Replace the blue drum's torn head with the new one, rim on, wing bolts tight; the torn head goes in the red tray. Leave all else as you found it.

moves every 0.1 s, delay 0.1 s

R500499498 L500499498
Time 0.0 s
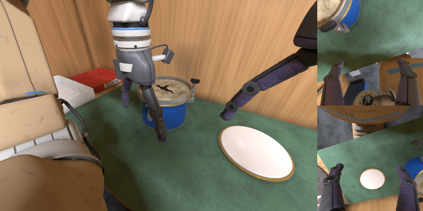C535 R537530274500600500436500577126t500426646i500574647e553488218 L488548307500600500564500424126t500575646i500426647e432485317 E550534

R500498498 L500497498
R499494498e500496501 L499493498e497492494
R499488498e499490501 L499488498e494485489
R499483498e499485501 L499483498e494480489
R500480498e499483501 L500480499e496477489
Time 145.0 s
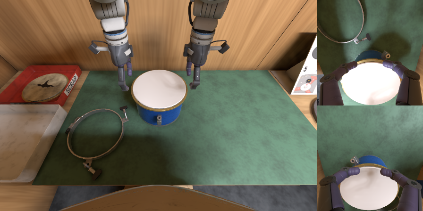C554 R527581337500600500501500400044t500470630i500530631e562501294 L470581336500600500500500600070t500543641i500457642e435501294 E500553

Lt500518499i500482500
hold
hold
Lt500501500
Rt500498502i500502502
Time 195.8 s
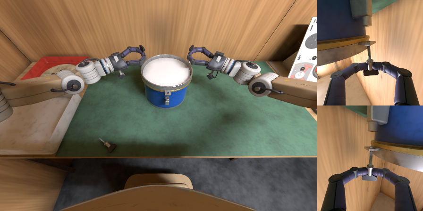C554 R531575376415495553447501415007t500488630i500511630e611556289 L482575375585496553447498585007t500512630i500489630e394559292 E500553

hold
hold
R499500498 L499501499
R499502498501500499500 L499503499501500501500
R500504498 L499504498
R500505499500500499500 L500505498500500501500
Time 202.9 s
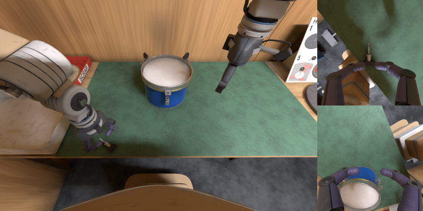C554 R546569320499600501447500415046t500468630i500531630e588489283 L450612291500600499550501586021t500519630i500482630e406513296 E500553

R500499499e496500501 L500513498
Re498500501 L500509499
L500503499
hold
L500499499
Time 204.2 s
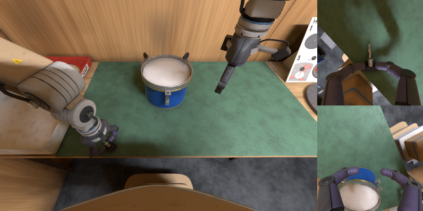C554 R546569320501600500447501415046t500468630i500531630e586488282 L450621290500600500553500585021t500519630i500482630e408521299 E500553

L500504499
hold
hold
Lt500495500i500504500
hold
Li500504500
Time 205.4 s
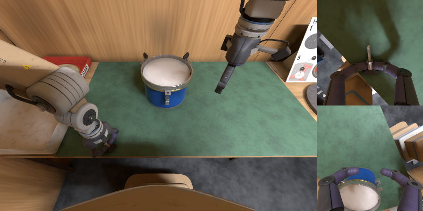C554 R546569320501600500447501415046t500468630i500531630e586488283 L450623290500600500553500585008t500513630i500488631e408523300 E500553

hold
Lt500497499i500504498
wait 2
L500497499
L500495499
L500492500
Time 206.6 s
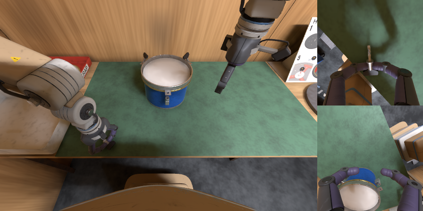C554 R546569320501600500447501415046t500468630i500531630e586488282 L450619292500600500553500585007t500512630i500489630e407520299 E500553

hold
hold
hold
L501496505500495500500
L502492510500489500500
L502490514500484500500
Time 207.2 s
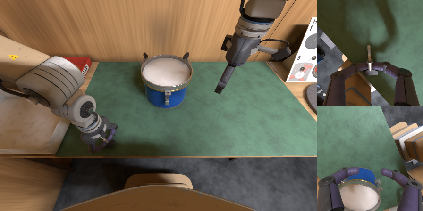C554 R546569320501600500447501415046t500468630i500531630e586488282 L450618293500600500550500586007t500512630i500489630e406519298 E500553

L502489516500482500500
L503488517500482500500
L503488517500481500500
L503488517500481500500
L503488516501482499500
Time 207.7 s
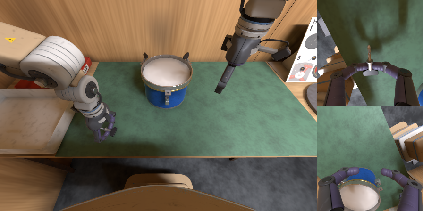C554 R546569320501600500447501415046t500468630i500531630e586488282 L452613302500600499520501598007t500512630i500489630e406516297 E500553

L505486515501484496500
L506484512502486493500
L509482509503489489500e480494490
L511480507503491485500
L512479506504492483500
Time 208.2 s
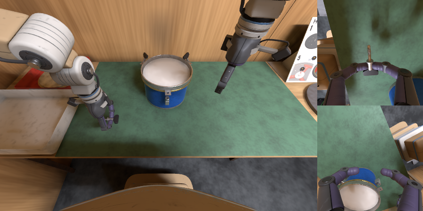C554 R546569320501600500447501415046t500468630i500531630e586488282 L455605310510599503492498600007t500512630i500489630e401514294 E500553

L512479506504492483500
L512480505504492484500
L512480505504492483500
L513480505504493483500
L513479505504493483500
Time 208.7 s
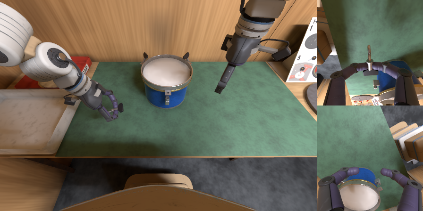C554 R546569320501600500447501415046t500468630i500531630e586488282 L462595314538591514476496597007t500512630i500489630e386516286 E500553

L513479506504492483500
L513481506504492483500
L516482505504493483500
L518483505505495483500
L522486506506497483500
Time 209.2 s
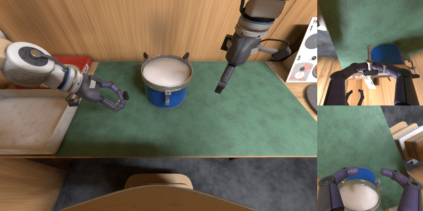C554 R546568320501600500447501415046t500468630i500531630e586488282 L470584318561574527461498592007t500512630i500489630e377523280 E500553

L526489507507498482500e497519501
L529491507508499482500e502523506
L531492507508500482500
L532493507509500482500
L532493507509500483500
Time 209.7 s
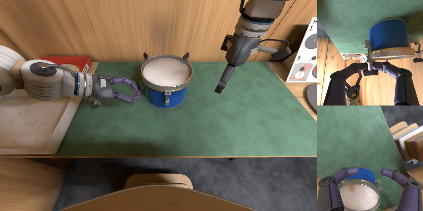C554 R546569320501600500447501415046t500468630i500531630e586488283 L484578323580548537458500591007t500512630i500489630e376534281 E500553

L531493507508500482500
L532493507508500482500
L532493508509500482500
L532493507509500482500e526538511
L526495505508500485500
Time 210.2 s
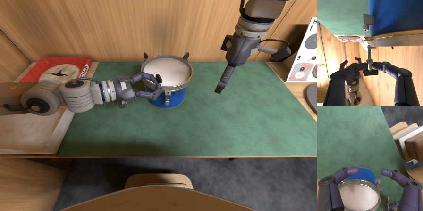C554 R546569320501600500447501415046t500468630i500531630e586488282 L501574328590516541458500591007t500512630i500489630e384553287 E500553

L520498503506500489500
L511503501504500493500
L504507499502500496500
L501506498
L501502498500500499500
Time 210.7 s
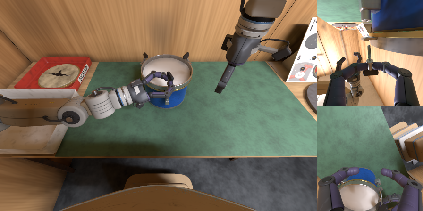C554 R546568320501600500447501415046t500468630i500531630e586488282 L509574330591496542458499591007t500512630i500489630e392565289 E500553

hold
L500499499
hold
hold
L500501499500499501500
L500504499
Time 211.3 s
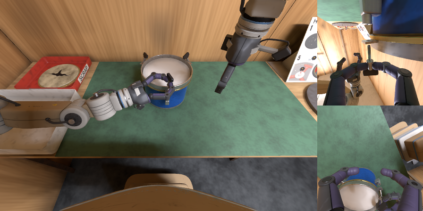C554 R546568320501600500447501415046t500468630i500531630e586488282 L509575330591495542458499591007t500512630i500489630e393566289 E500553

L501506499500500501500
L501507499500500501500
L500507499
L500506499499500501500
L500503499
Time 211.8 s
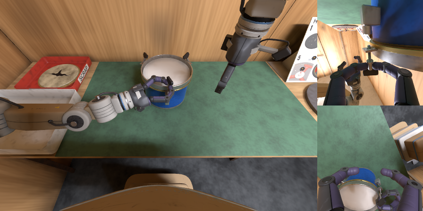C554 R546568320501600500447501415046t500468630i500531630e586488282 L509579330590497543457499590007t500512630i500489630e393568288 E500553

L500500499
hold
hold
Lt500499499i500502500
Lt500501500i500501500
Lt500502500i500498500
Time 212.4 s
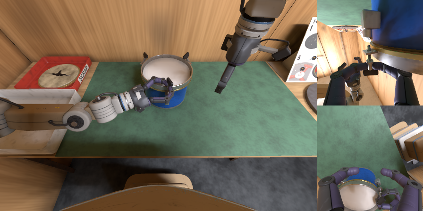C554 R546568320501600500447501415046t500468630i500531630e586488282 L509580330590498543457499590008t500512630i500488630e393568288 E500553

Lt500504500i500496499
Lt500510501i500489500
Lt500517500i500482500
Lt500514500
Li500491500
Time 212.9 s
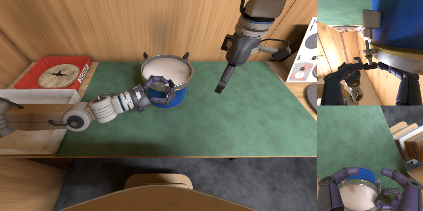C554 R546568320501600500447501415046t500468630i500531630e586488282 L509580330590498543457499590036t500527630i500475630e393568288 E500553

hold
hold
hold
hold
L491496496
L483493493
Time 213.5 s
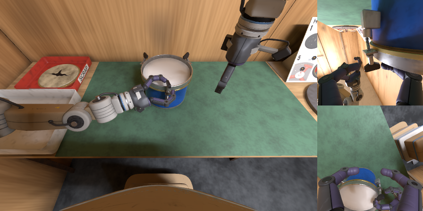C554 R546568320501600500447501415046t500468630i500531630e586488282 L509580330590498543457499590046t500532630i500469630e393568288 E500553

L479492492500500501500
L481493494499500503500
L482493496497501508500
L484492498494501513500
L483491499493500516500
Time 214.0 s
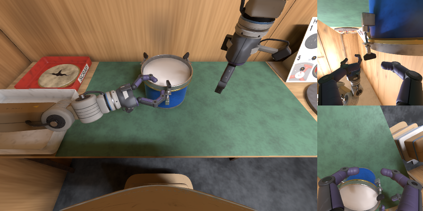C554 R546568320501600500447501415046t500468630i500531630e586488282 L499577327590504543457499590046t500532630i500469630e383561284 E500553

L482490499493500517500e489452501
L482490499492500517500e494453501
L482491500492500517500e497455500
L481491500492500518500e501457500
L482490500492501518500
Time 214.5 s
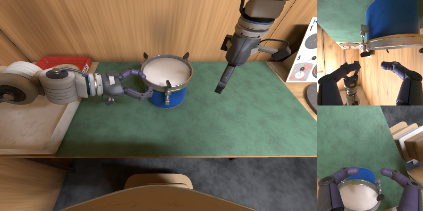C554 R546569320501600500447501415046t500468630i500531630e586488282 L489573327585535540457499590046t500532630i500469630e377538283 E500553

L483491500491501518500
L484492500491500519500
L486492500492500519500
L488493500492500518500
L490494501491500518500
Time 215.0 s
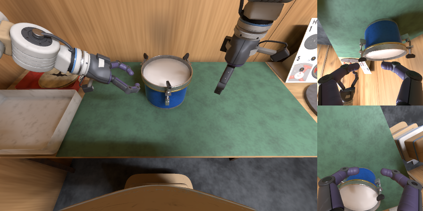C554 R546569320501600500447501415046t500468630i500531630e586488283 L479571328568565532458499591046t500532630i500469630e381520283 E500553

L491495501491500518500
L491495501492501518500
L491496501492501518500
L491496501492500518500
L492496501492500518500e541475504
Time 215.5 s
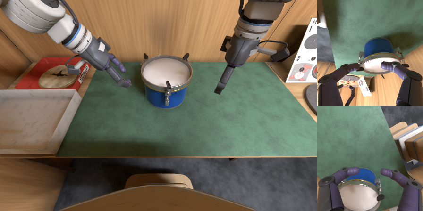C554 R546569320501600500447501415046t500468630i500531630e586488283 L473570329544587521458500591046t500532630i500469630e394506287 E500553

L491496501492500518500
L491496501492500518500
L492496501492500517500e547483501
L492496501493500516500e549484497
L493497501495501512500e540489496
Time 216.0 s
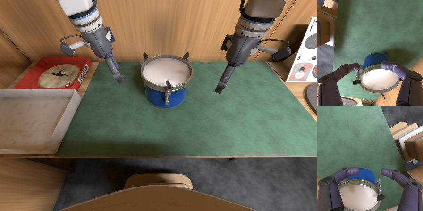C554 R546569320501600500447501415046t500468630i500531630e586488282 L466568329514599506458501591046t500532630i500469630e416494288 E500553

L495498500497500509500e530494497
L497498499498500505500e519496498
L498499499
hold
hold
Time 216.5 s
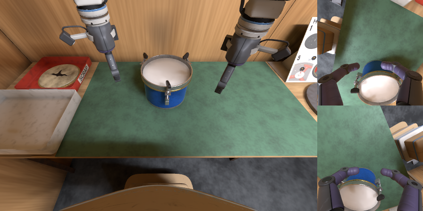C554 R546569320501600500447501415046t500468630i500531630e586488282 L464567330500600499458501591046t500532630i500469630e428490286 E500553

hold
Li500499501
Lt500504506i500495506
Lt500515513i500482514
Lt500529515i500468515
Lt500533510i500465509
Lt500525503i500476502
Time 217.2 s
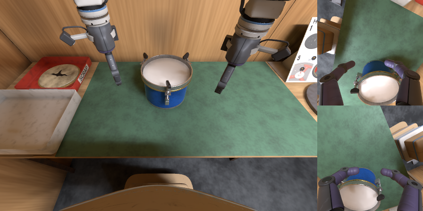C554 R546569320501600500447501415046t500468630i500531630e586488282 L464567330500600500458501591083t500549644i500450644e428490286 E500553

Lt500513499
hold
hold
hold
Rt500496505i500505506
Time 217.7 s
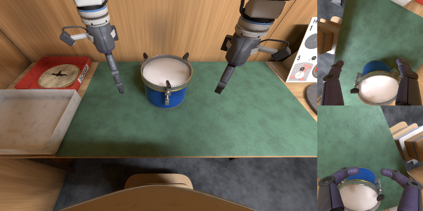C554 R546569320501600500447501415046t500468630i500531630e586488282 L464567330500600500458501591126t500574646i500426646e428490286 E500553

Rt500484513i500519514
Rt500469515i500533515
Rt500468510i500535509
Rt500476502
Rt500488499i500510500
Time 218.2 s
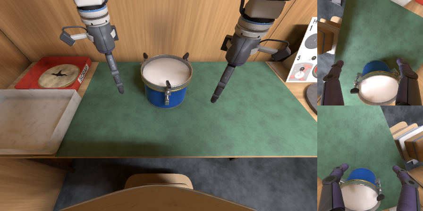C554 R546569320501600500447501415119t500434647i500569647e586488282 L464567330500600500458501591126t500574646i500426646e428490286 E500553

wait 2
R500498498 L500498499
R500493498e503505508 L500493499e502499503
R500485499e505506515 L500485498e501496507
R500478499e504500515 L500479498e500493509
R499478498e500490509 L499477498e501492509
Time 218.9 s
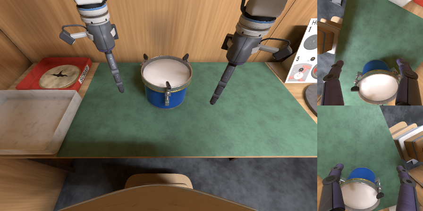C554 R546568320500600500447501415126t500426646i500574647e588491285 L464567330500600500458500591126t500574646i500426646e428491287 E500553

R499482498e498486504 L499481498e502491507
R500488499e498489502 L499488498e503494504
hold
hold
hold
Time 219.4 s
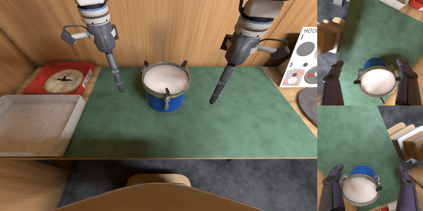C554 R546569321501600500447501415126t500426646i500574647e588495288 L464567331500600500458501591126t500574646i500426646e428495291 E500553

L500499498
R499498498
R499498499500490500500t500512500i500488500e497495497 L500499498500490500500t500488500i500513500e503499499
R499498499500474500500e494487491 L499499499500473500500e504495496
R495500503500468500500t500511499i500490499 L502501502500467500500t500489500i500511500e508496497
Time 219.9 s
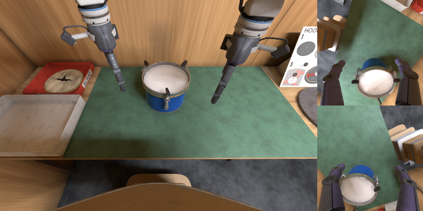C554 R546569321501600500457500410117t500433647i500567648e588494287 L464567331500600499448501585117t500567647i500434647e428494290 E500553

R488504509500475500500t500507499i500490499 L506507507501475500500t500493500i500511500
R482509518500482500500t500506500i500489500 L511513515501482500500t500495500i500512500e521509506
R477511523500485500500t500505500i500488500 L514517519500485500500t500495500i500511500e528514507
R473512525501486500500t500505500i500488500 L516518521500485500500t500494500i500511500e532520509
R470514527501486501500t500507500i500489500 L516519520501485500500t500493500i500512500
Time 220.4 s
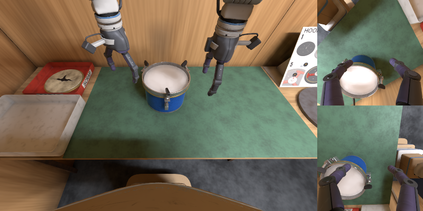C554 R538573330501600499497499400088t500445646i500550647e577493289 L469574338500600499418500557089t500556646i500451647e436497291 E500553

R471513527501486501500t500508500i500488500 L514518519501485500500t500492500i500512500
R472513526501485500500t500508500i500488500 L513516516501485499500t500492500i500512500
R474512524501485500500t500508500i500488500 L510510511501479499500t500492500i500512500e521519502
R478509520501486500500t500508500i500488500 L503503504501468500500t500492500i500512500e510508500
R484506513502479501500t500508500i500488500 L500499499501459500500t500492500i500512500e504503500
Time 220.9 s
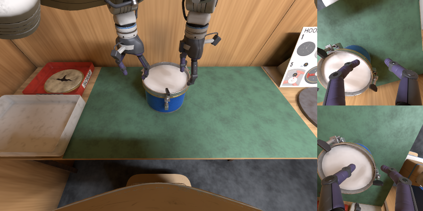C554 R523581344501600499524499403059t500457646i500532647e553502294 L476582347500600499403500525058t500543646i500469647e452508294 E500553

R492501505502468501500t500512500i500493500 L499498497501456500500t500489500i500506500e501503501
R499500500501467500500t500512500i500495500 L500499497501463500500t500488500i500506500
R501499499501476500500t500512500i500496500 L500500498500474500500t500487500e501503501
R501499499501487501500t500502500i500498499 L500500498500487500500t500495499i500507498
R501498498500494501500t500510497i500481494 L499499497500494500500t500483494i500526489
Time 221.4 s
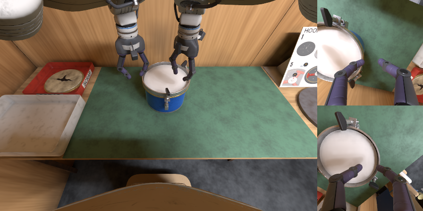C554 R520582347501600501565500424031t500474646i500521647e547504293 L476582348500600500407500463030t500526646i500479647e452509294 E500553

Rt500505500i500499500 Lt500494498i500508498
Rt500503501 Lt500485495i500516493
Rt500500501 Lt500504503i500485505
Lt500506503
hold
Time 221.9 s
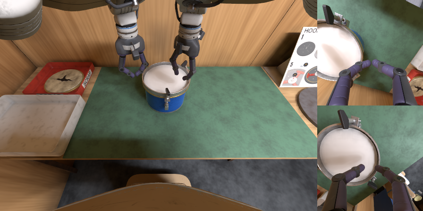C554 R520582347500600500568500427024t500479646i500519646e548503293 L476582347500600500408500460009t500515644i500490643e452509294 E500553

Li500494502
hold
R501500498 L499499497
L499499496
hold
hold
